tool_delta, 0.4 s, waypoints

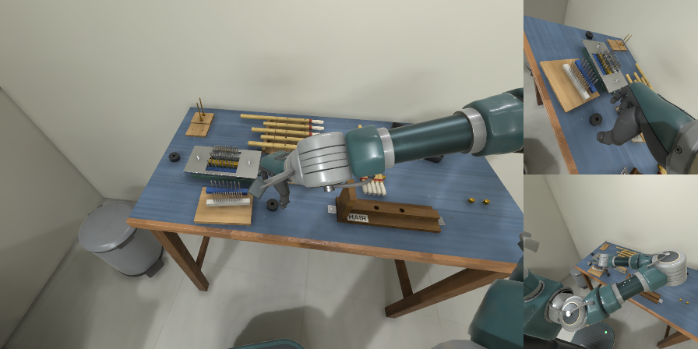R 27 443 319, 0 100 0, -48 0 88, 44, tips 15 5 125, 15 86 125, 6 44 75, -10 40 66, -21 39 59. Base. Head -8 50. Camera 517, 0 77 64, 100 0 0

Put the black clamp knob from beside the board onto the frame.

R501498542500500500488t500509500i500491500m500500501r500501499l500500500 B500500500
